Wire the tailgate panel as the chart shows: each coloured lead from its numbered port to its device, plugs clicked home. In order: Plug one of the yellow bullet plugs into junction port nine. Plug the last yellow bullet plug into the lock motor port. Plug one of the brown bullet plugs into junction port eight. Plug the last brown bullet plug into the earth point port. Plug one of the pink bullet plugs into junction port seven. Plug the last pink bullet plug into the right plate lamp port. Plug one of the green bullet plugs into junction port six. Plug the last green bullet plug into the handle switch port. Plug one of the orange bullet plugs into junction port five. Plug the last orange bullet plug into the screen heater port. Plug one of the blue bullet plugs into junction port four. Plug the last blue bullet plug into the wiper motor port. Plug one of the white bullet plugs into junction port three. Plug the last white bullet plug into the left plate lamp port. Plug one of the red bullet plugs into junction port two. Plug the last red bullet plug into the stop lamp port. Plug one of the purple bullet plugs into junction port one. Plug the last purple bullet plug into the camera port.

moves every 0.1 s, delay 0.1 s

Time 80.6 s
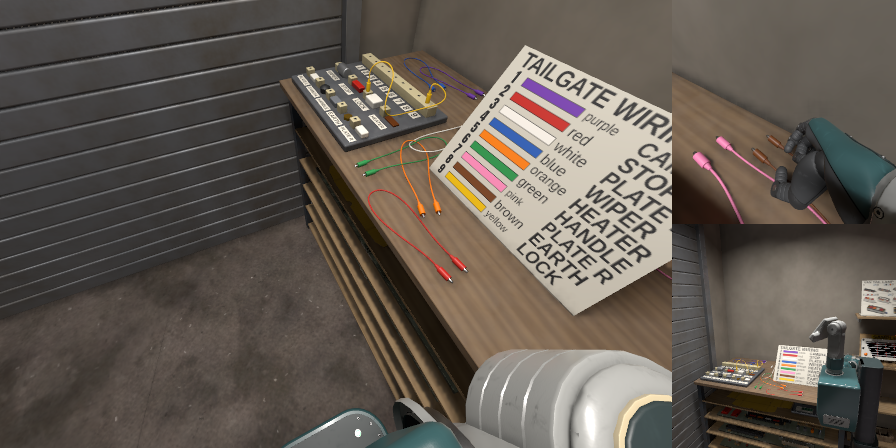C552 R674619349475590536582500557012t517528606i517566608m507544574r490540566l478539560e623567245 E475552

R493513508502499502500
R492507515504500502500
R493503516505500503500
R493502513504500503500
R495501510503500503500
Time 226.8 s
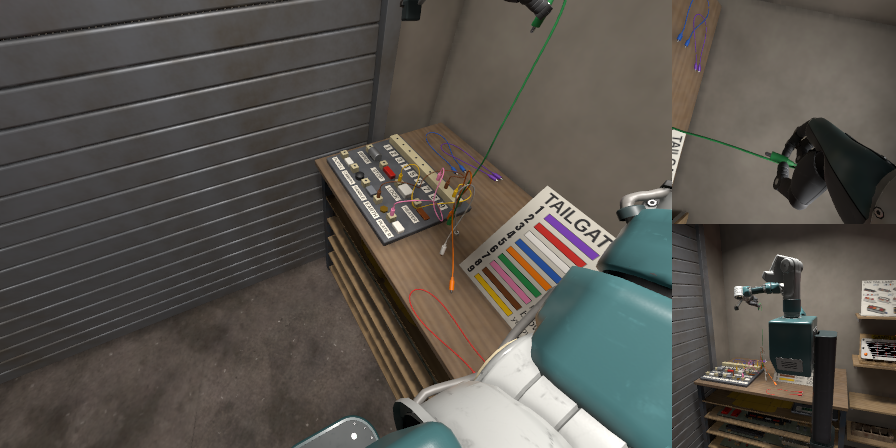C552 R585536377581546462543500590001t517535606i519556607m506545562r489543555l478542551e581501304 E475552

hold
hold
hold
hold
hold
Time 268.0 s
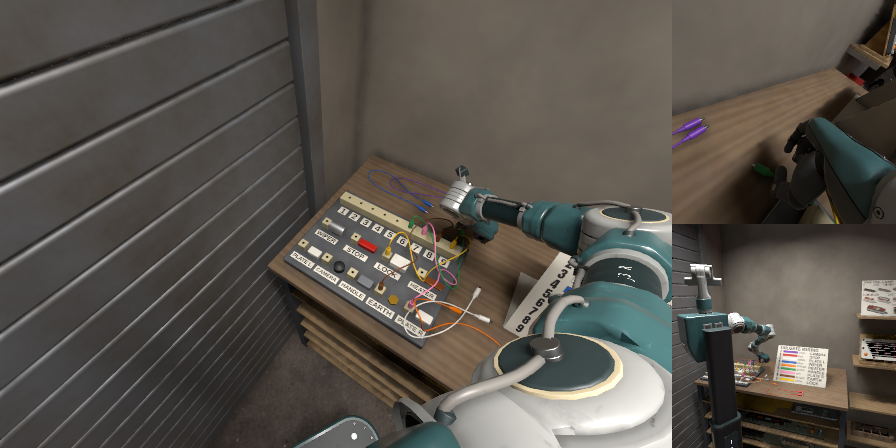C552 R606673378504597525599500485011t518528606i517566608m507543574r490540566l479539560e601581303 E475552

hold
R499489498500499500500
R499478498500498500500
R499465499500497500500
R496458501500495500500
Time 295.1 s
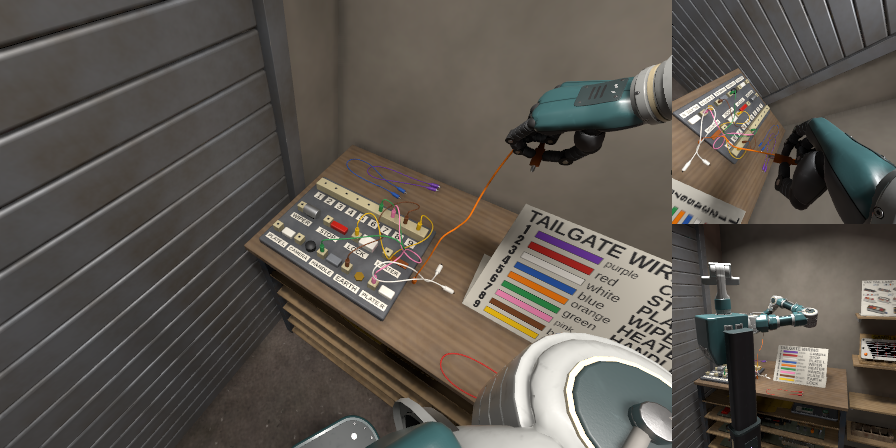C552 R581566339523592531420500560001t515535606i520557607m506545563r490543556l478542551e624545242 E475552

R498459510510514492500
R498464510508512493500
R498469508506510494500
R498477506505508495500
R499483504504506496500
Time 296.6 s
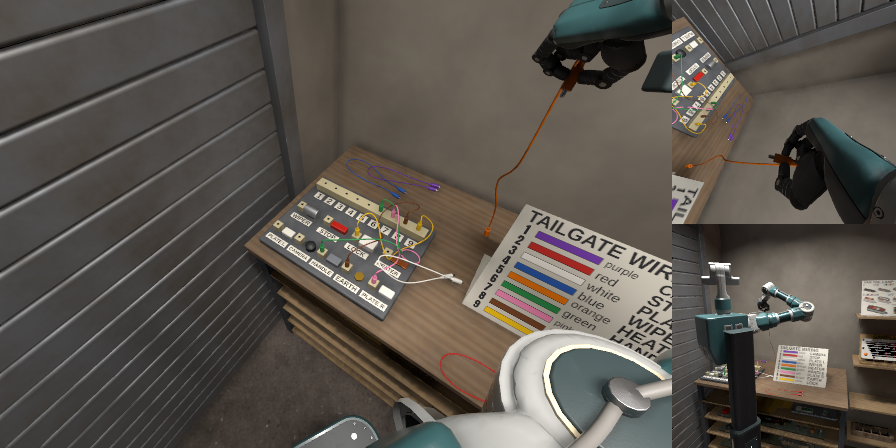C552 R581545345544582537436500577001t515535606i520557607m506545563r490543556l478542551e623539253 E475552

hold
hold
hold
Rt500506497
hold
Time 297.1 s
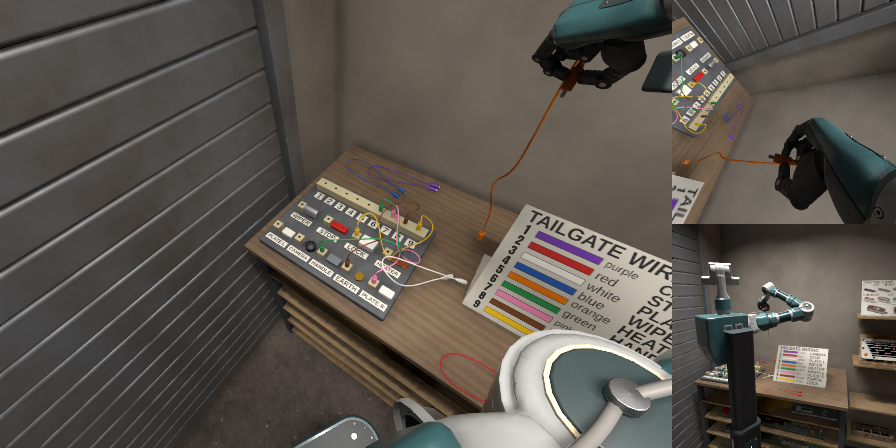C552 R581545345544582537436500577001t515535606i520557607m506545563r490543556l478542551e623539253 E475552

hold
hold
hold
hold
hold
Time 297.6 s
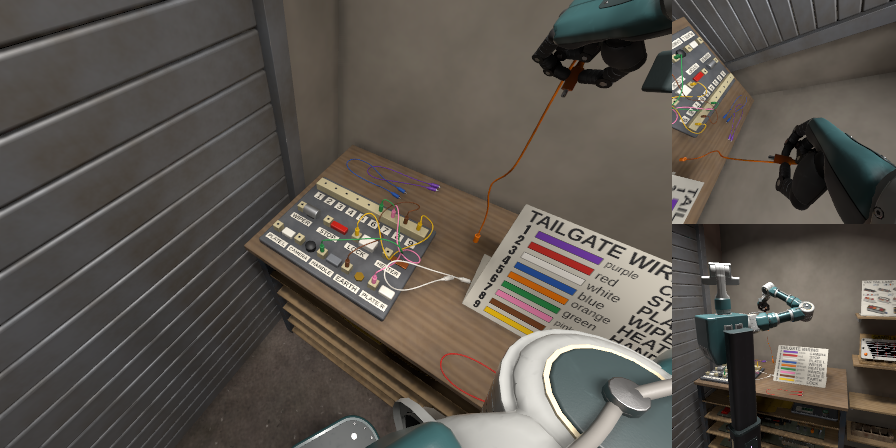C552 R581545345544582537436500577001t514535606i520557607m506545563r490543556l478542551e623539253 E475552

hold
hold
hold
hold
hold
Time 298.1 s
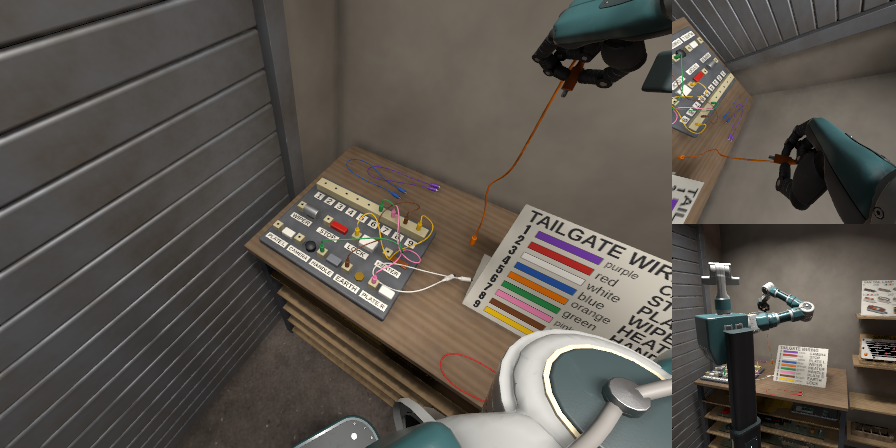C552 R581545345544582537436500577001t514535606i520557607m506545563r490543556l478542551e623539253 E475552

hold
hold
hold
hold
hold
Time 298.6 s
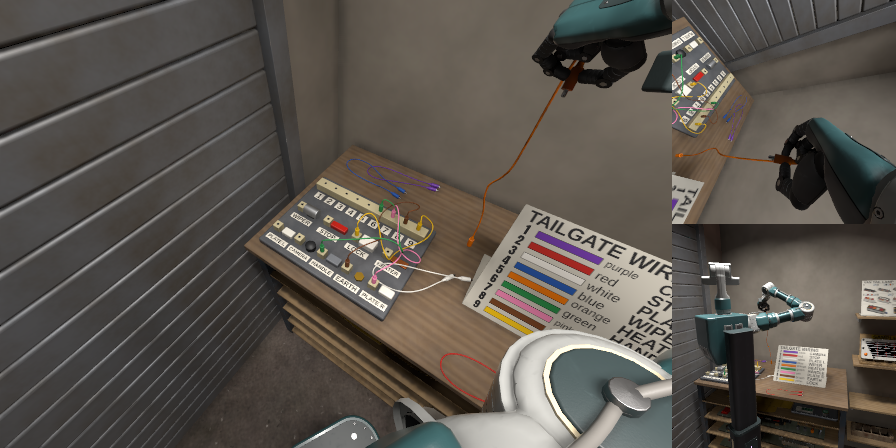C552 R581545345544582537436500577001t514535606i520557607m506545563r490543556l478542551e623539253 E475552

hold
hold
hold
hold
hold
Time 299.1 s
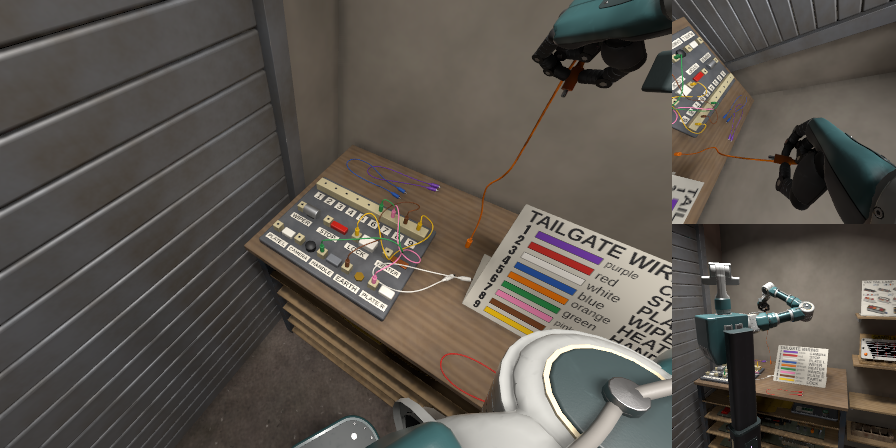C552 R581545345544582537436500577001t514535606i520557607m506545563r490543556l478542551e623539253 E475552

hold
hold
hold
hold
hold
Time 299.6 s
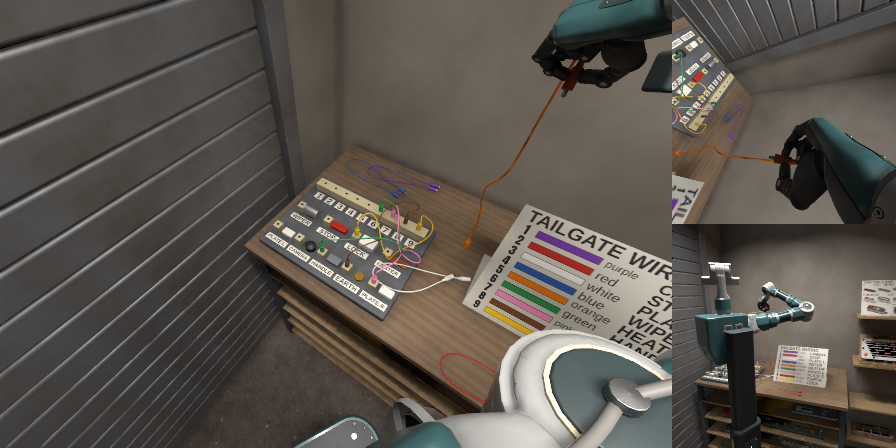C552 R581545345544582537436500577001t514535606i520557607m506545563r490543556l478542551e623539253 E475552

hold
hold
hold
hold
hold
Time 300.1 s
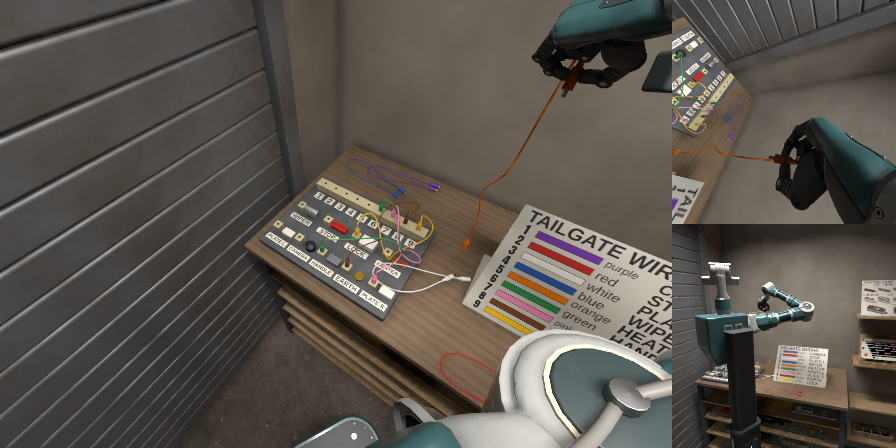C552 R581545345544582537436500577001t514535606i520557607m506545563r490543556l478542551e623539253 E475552

hold
hold
hold
hold
R500500498 B501501500
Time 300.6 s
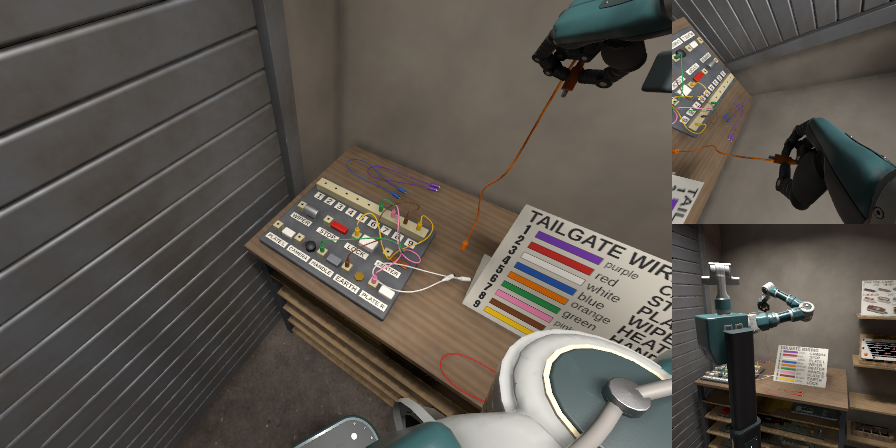C552 R581545345544582537436500577001t514535606i520557607m506545563r490543556l478542551e623539253 E475552

R501500497 B503501500
R502499496 B505502500
R503499496 B506503500
R505499496 B507505500
R507499494 B509506500
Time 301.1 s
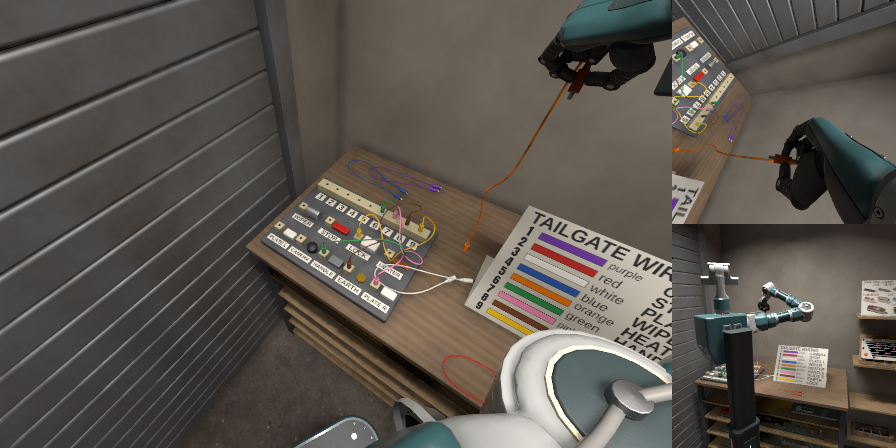C552 R583545343544582537436500577001t514535606i520557607m506545563r490543556l478542551e623539249 E475552

R508499493 B510506500
R509500493 B511506500
R510500492 B512507500
R511500491 B513508500
R511499490 B514508500
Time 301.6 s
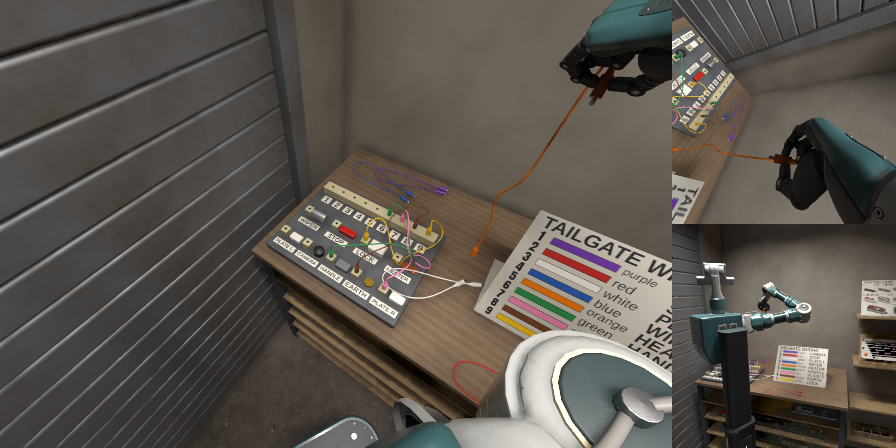C552 R589546339544582537436500577001t514535606i520557607m506545563r490543556l478542551e623540242 E475552

R511499490 B515508500
R512500491 B515509500
R512500491 B515509500
R512499490 B514509500
R512499490 B514508500
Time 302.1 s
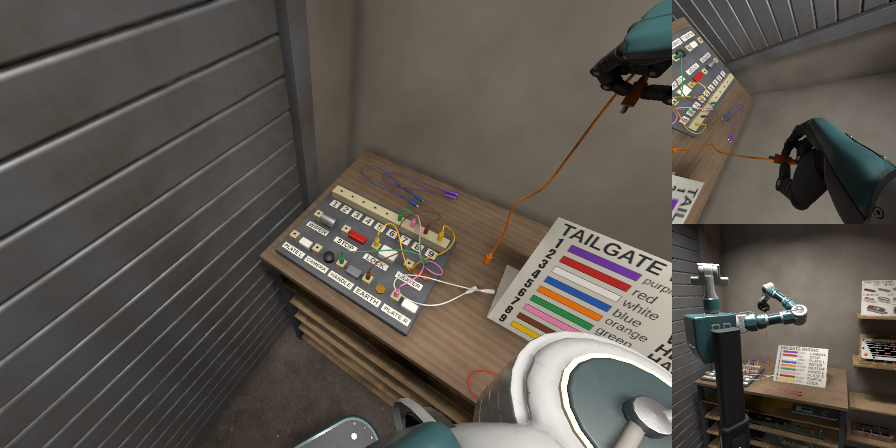C552 R596545334544582537436500577001t514535606i520557607m506545563r490543556l478542551e622543235 E475552

R513499491 B514508500
R512500491 B514508500
R510500492 B513508500
R508500492 B512507500
R508499492 B511506500
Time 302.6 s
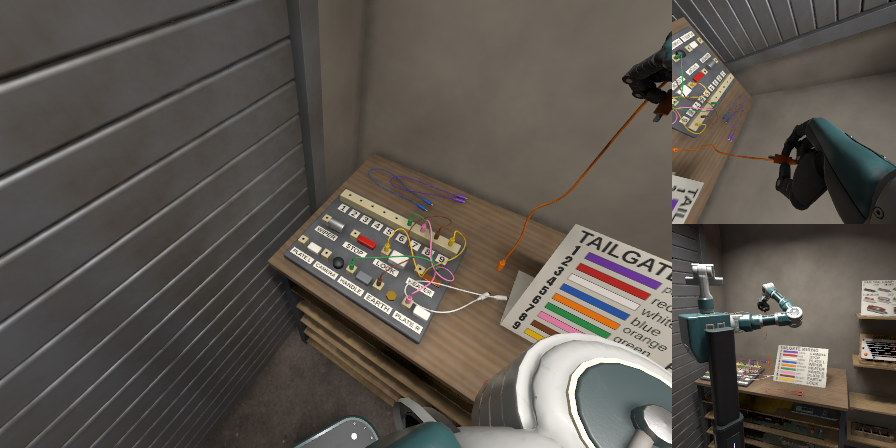C552 R603545330544582537436500577001t514535606i520557607m506545563r490543556l478542551e621546229 E475552

R508499493 B510505500
R507500495 B508505500
R505500496 B506504500
R503499497 B505503500
R501499497 B504502500
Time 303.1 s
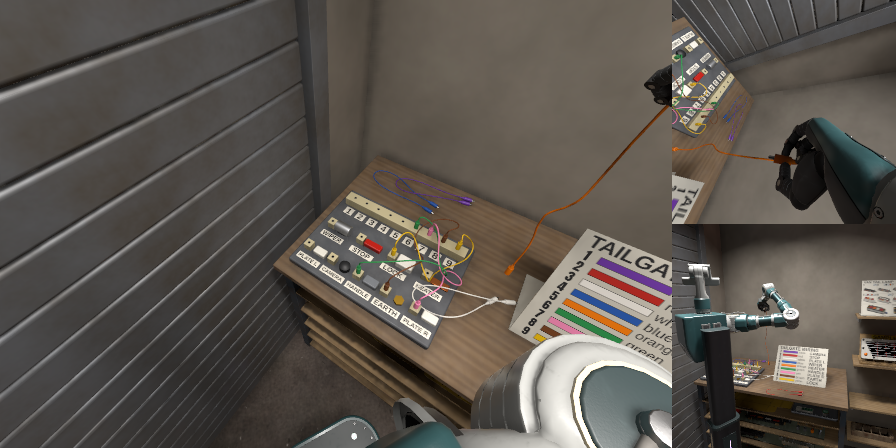C552 R607545327544582537436500577001t514535606i520557607m506545563r490543556l478542551e621547226 E475552

R500500499
R499500500
hold
hold
hold
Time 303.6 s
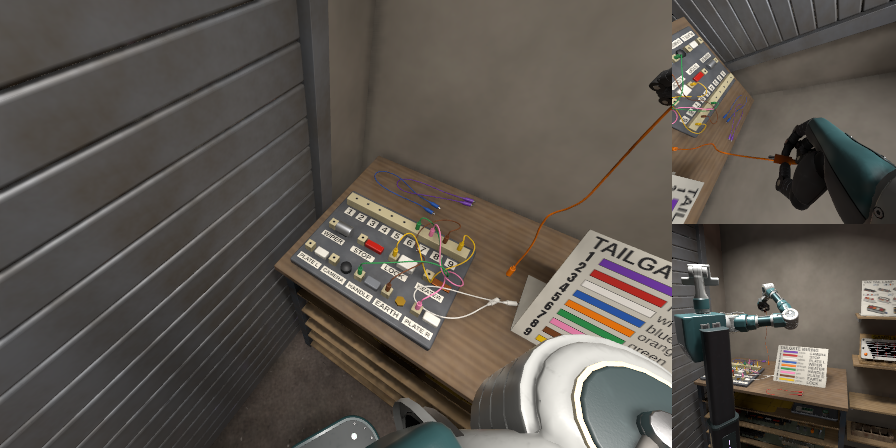C552 R607545327544582537436500577001t514535606i520557607m506545563r490543556l478542551e620548226 E475552

hold
hold
R499499502
R500499503
R501499506
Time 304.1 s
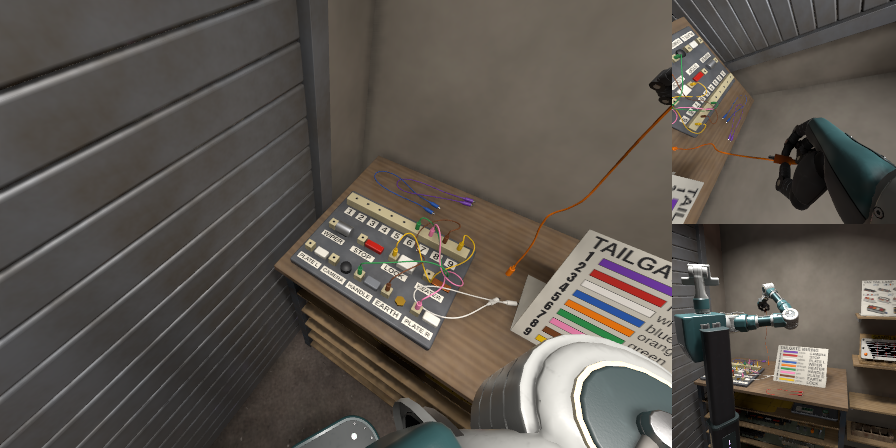C552 R607545328544582537436500577001t514535606i520557607m506545563r490543556l478542551e620547226 E475552

R503498510
R505497514
R507496518
R509495523501502499500
R510495526502505498500
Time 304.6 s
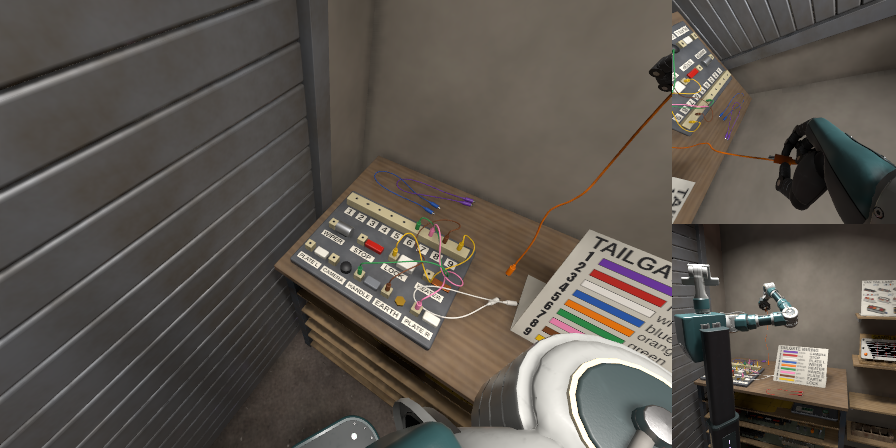C552 R611544335544582537437500577001t514535606i520557607m506545563r490543556l478542551e622545233 E475552

R512495531503508496500t501507497i501492495
R514495535504510494500t501509496i501490494
R516496540504512493500t502510495i502489493
R517498543504513493500t503512494i502487492
R518501545504514493500t503514493
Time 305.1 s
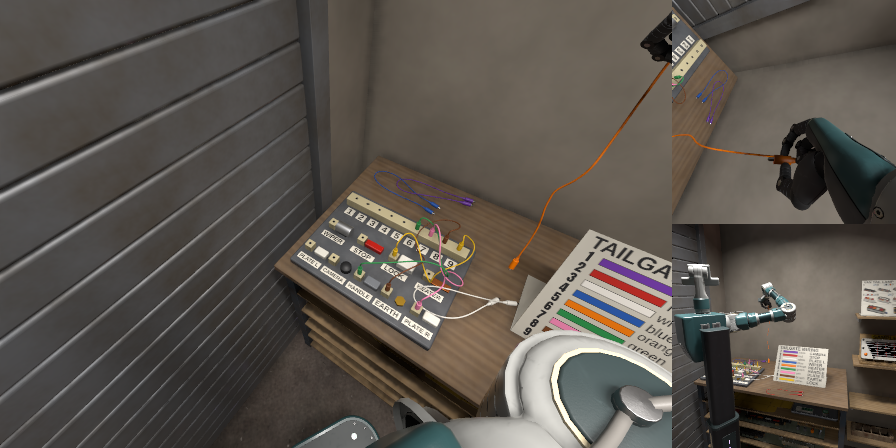C552 R620542354558575531452500588000t513535606i525554606m506545563r490543556l478542551e623539247 E475552

R519505544505514492500t505515491i497490494
R517510540505514490500i501486490e498500537
R515514534504515488500e498505533
R512519528504516486500
R509523523504516484500
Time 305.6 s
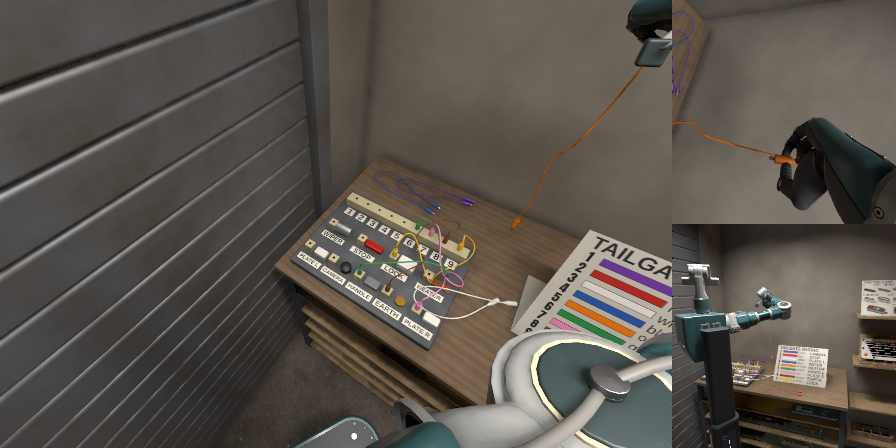C552 R630548372577562518476501597000t513536605i519556607m506545563r490543556l478542551e622538265 E475552

R504527516504513484500
R500531511503510487500
R496535505502506492500t504513493i502487491
R492539501501503496500t503509496i501491494r500500499l500501499
R486542497t503505498i501493496m500500499
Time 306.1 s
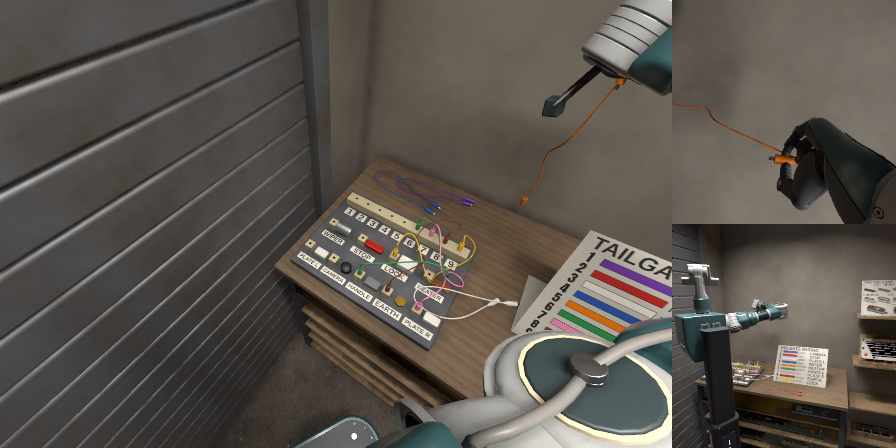C552 R631564378589545508492500600000t513535605i519556607m506545563r490543556l478542551e621540273 E475552

R480545495t503506497i501492495
R474548492499500500500i502493495
R469550490t502508496i502491494m500500501l500499500
R465549489t502510495i502489493
R462548490t503511494i502488493
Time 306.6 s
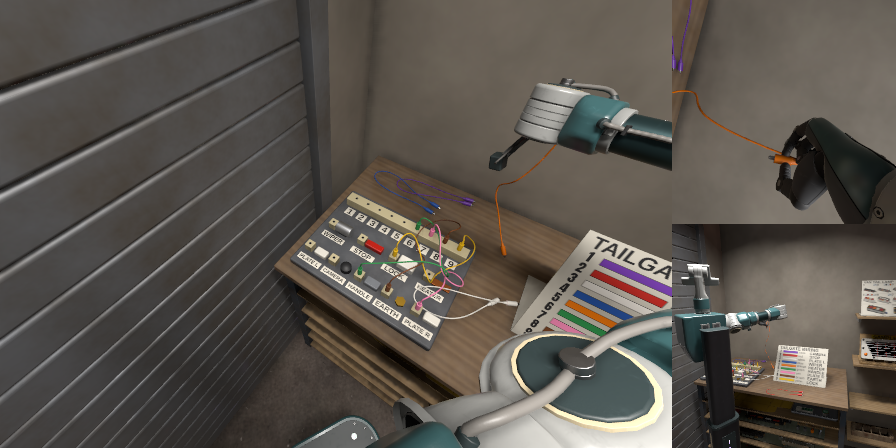C552 R618589374589545508491500600001t514535606i520556607m506545563r490543555l478542550e619544278 E475552

R459548494t503513493i502487492
R457548500t504515492i503486490
R454547506t503514493i503486491
R453546510t502509496i502490494m500500499
R452546513t502506498i502493496
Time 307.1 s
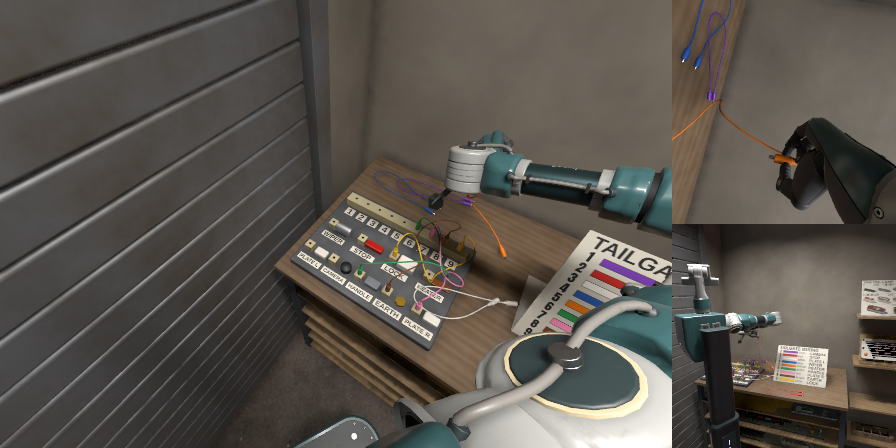C552 R593616376589545507492500600001t514535606i519556607m506545562r490543555l477542550e612561295 E475552

R451546514e467543535
R451546515t502506497
R451544515500500500500m500500501
R454543514
R458539513t502508496i500492495
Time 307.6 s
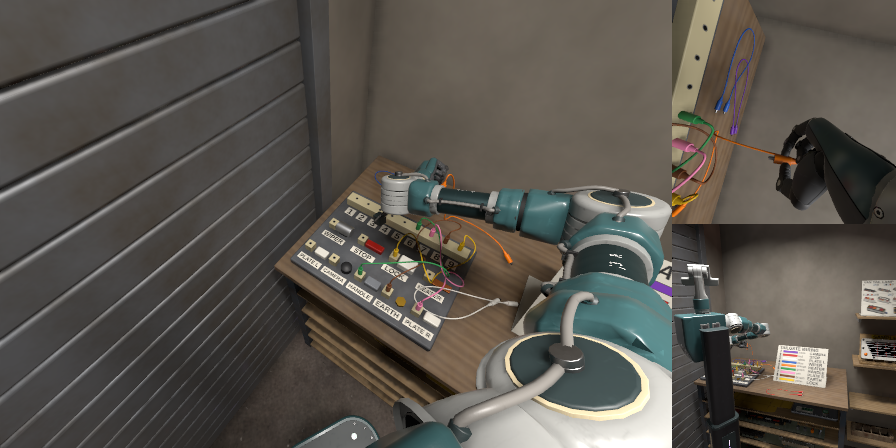C552 R571637384589545507492501600001t514535606i520556607m506545563r490543555l477542550e592582311 E475552

R466536510t502510495i500490494
R475533506t503512494i502488493
R486527503t503513493i503487491
R494522501t503512494i503487492
R498514499t502507496i502491494m500500499
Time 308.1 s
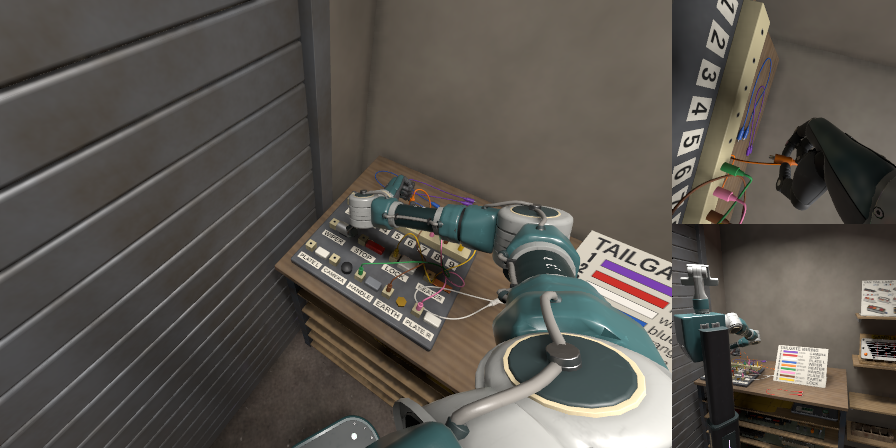C552 R560653388589545507492500600001t514535606i519556607m506545563r490543555l477542550e579594314 E475552

R499508498t502506497i502493495
R499502499
Ri501493496
hold
hold
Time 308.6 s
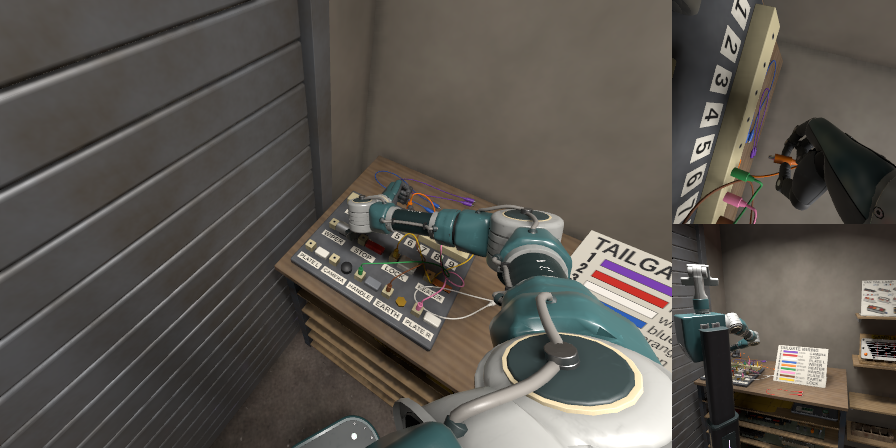C552 R560655388589545508491500600001t514535606i519557607m506545562r490543555l477542550e578595314 E475552

hold
R500506497504500500500
R499513496508500500500e494506499
R499520495511500500500t501507497i502492495m500500501
R498521495512500500500t501506497i502493496
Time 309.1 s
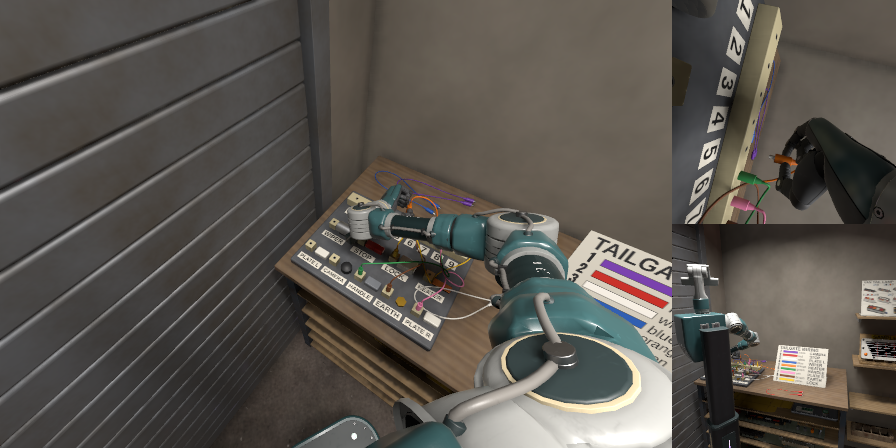C552 R560660387589544512491491599001t514535606i519557607m506545562r490543555l477542550e576597314 E475552

R499519495
R499512497503500500500
R500508499i500493496
R500507499
R500507499
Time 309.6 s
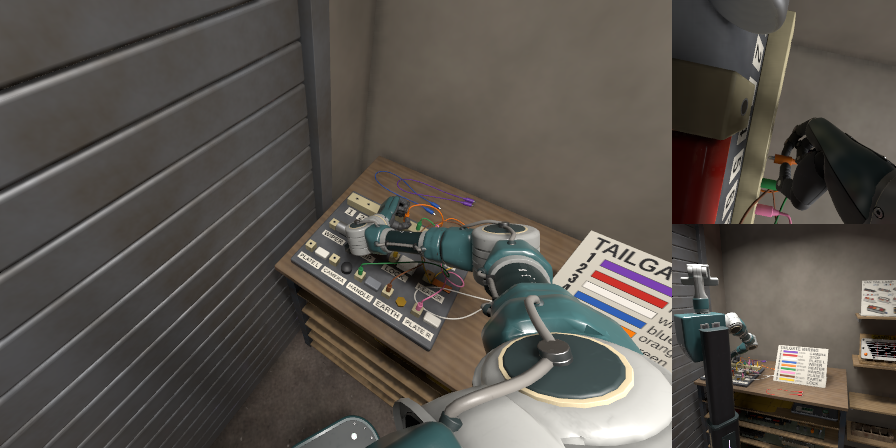C552 R560667387589543515491484598001t514535606i519557607m506545563r490543555l477542550e573602312 E475552

R499506498
R499505498t502507497i502491495
Rt502508496i502489494
Rt503510495i502488492
Rt504512494i503487491
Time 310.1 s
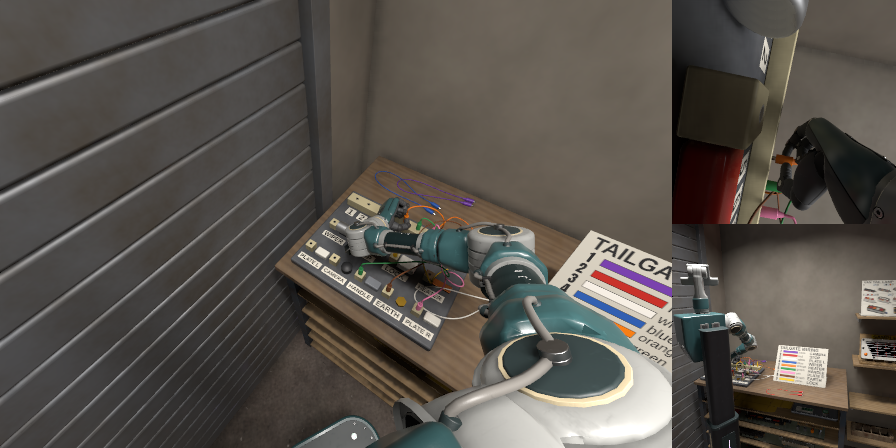C552 R560669387589543515491484598000t513536605i520557607m506545563r490543555l477542550e572603313 E475552

R500502497t504513494i502486491
R500502496500500500500t507516491i500484490
R500502496502500501500
R500503497
R499505498501500501500
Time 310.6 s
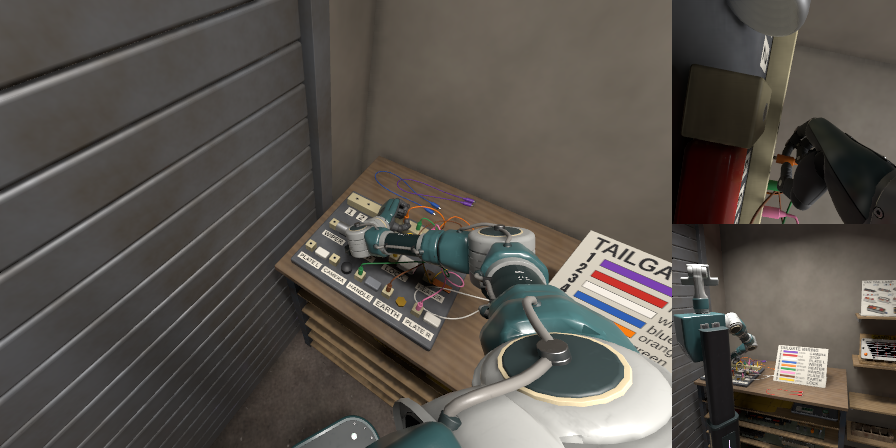C552 R560669387588544516492482598000t513536605i519557607m506545563r490543555l477542550e572603312 E475552

R499507498
R499508498
R499509498
R499509498
R499506498500500500500
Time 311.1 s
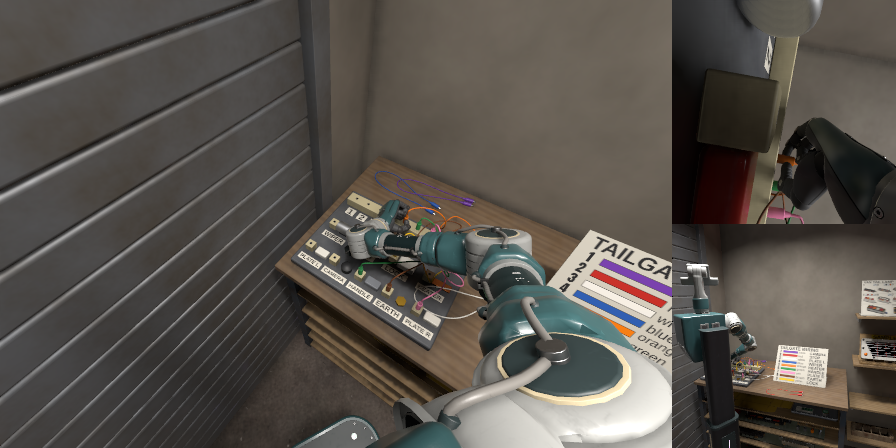C552 R560671388588544516492481598000t512536605i519557607m506545563r490543555l477542550e571604313 E475552

hold
hold
hold
hold
hold
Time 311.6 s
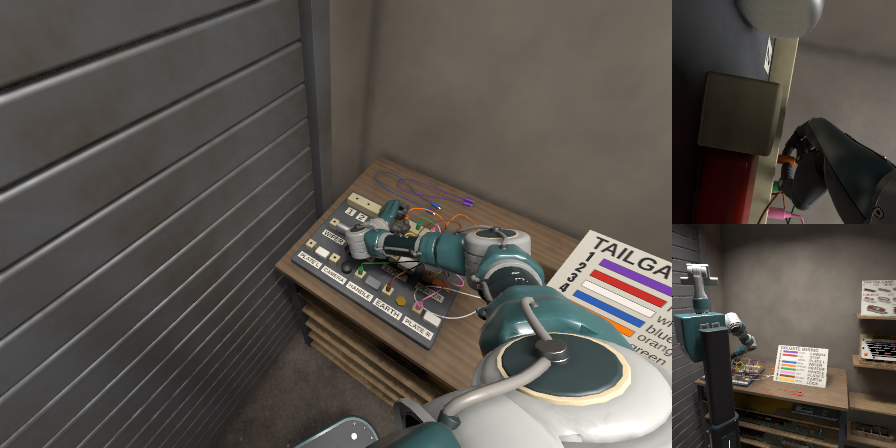C552 R560671388588544516492481598000t512536605i519557607m506545563r490543555l477542550e571604313 E475552

hold
hold
hold
hold
hold
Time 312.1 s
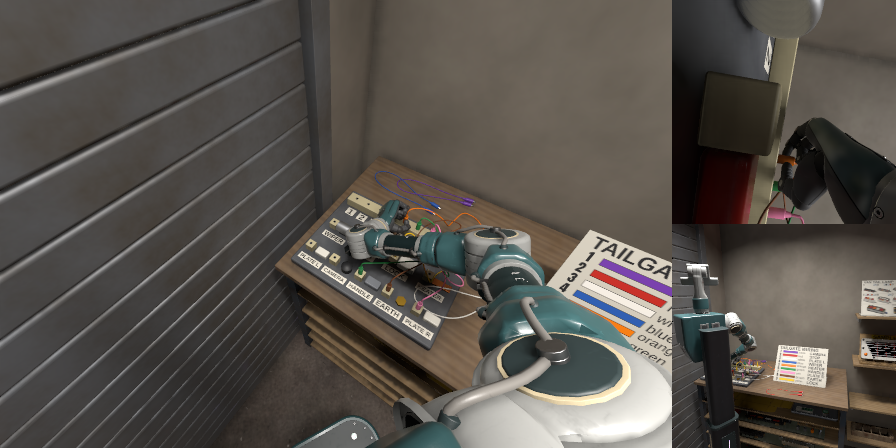C552 R560671388588544516492481598000t512536605i519557607m506545563r490543555l477542550e571604313 E475552

hold
hold
hold
hold
hold
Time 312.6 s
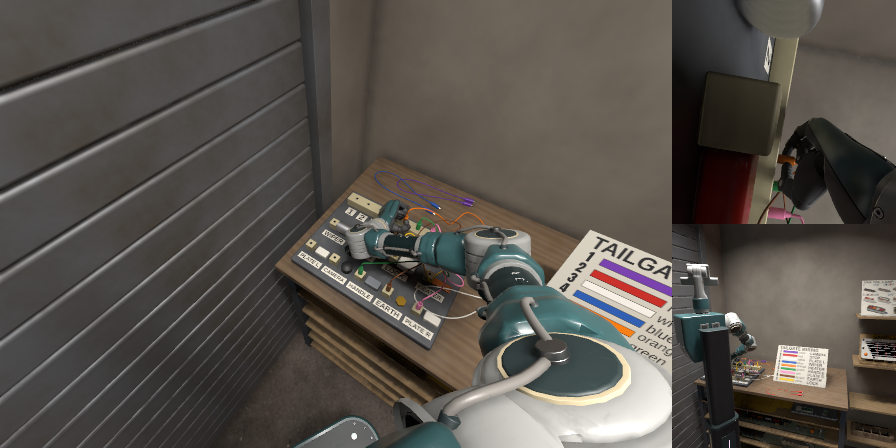C552 R560671388588544516492481598000t512536605i519557607m506545563r490543555l477542550e571604313 E475552

R499504498500500500500t507514493i503486492
R499503498t503506498i501494497
R500501499500500500500t500499500i500499500
R500499499i500501500
R500498499t501498500i500502500
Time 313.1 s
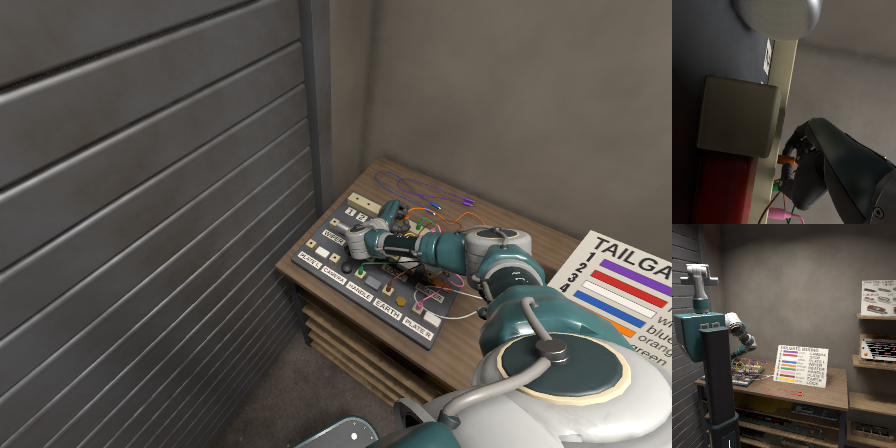C552 R560671387588545516492480598001t511535605i518558608m506545563r490543555l477542550e572604312 E475552

R499496498t501497501i500502500
R498493498t500495501i499505500r500500501
R496490498t503493501i499507500m500499505r500499502l500500503
R494483498t504496500i499505500m500498507r500498506l501499503
R492475498500501502500m500498508r500497506l501498506
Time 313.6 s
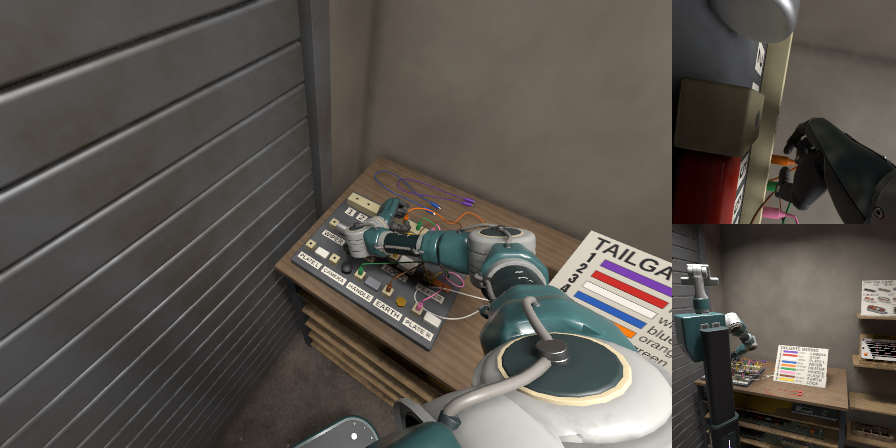C552 R558667386588545516492481598012t514528606i518565607m506544567r490542558l477541553e573602312 E475552

R492463498499502506500t503501500m500500506r500499506l501499503e515481506
R492454498498503512500m500501504r500500504l501498503
R495444499497504519500t501500501r500501503l501499503
R498440499496506524500r500500502
R502439499497507527500m500500501r500500502
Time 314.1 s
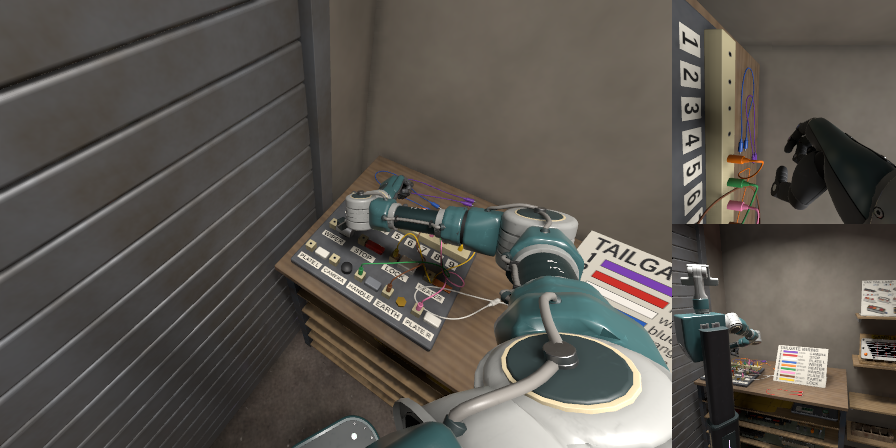C552 R555644386575566508503484599011t517528606i517566608m506544573r490541565l479539558e585590313 E475552

R503442499498507528500l500500501e529468494
R509447498499507528500e530467490
R515453496500508527500e531469485
R524461494501509527500e536466477
R531468493502509527500
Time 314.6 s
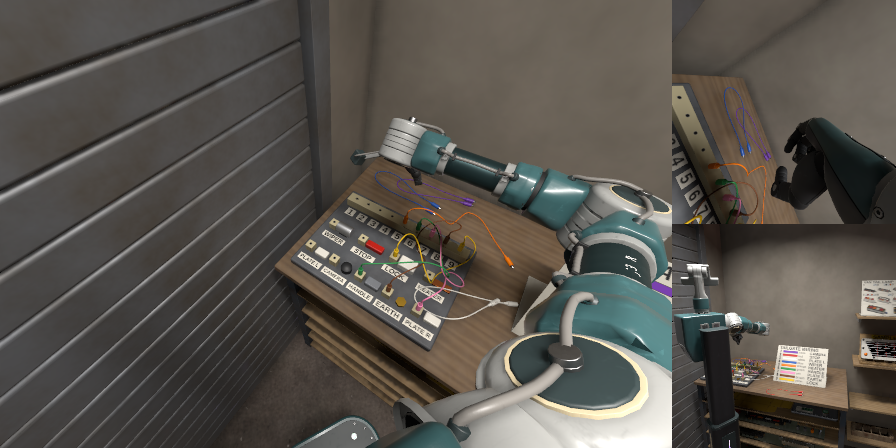C552 R560620385535594500523492597011t517528607i517566608m506544574r490541566l479539559e601573306 E475552

R539475491503509527500
R543482489504509526500
R542487489505509524500
R537491491505507520500
R528494493504505515500
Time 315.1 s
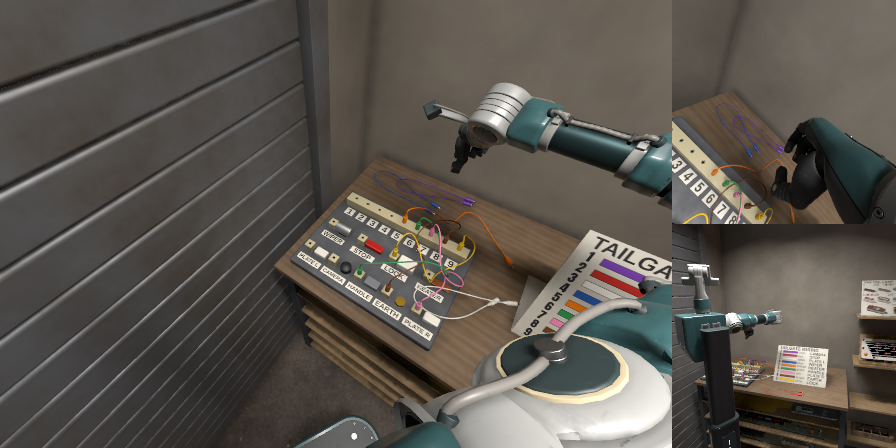C552 R578611381493600505540498592011t517528607i517566608m506544574r490541566l479539559e616548286 E475552

R520496495502504510500
R510498497501503505500
hold
hold
hold
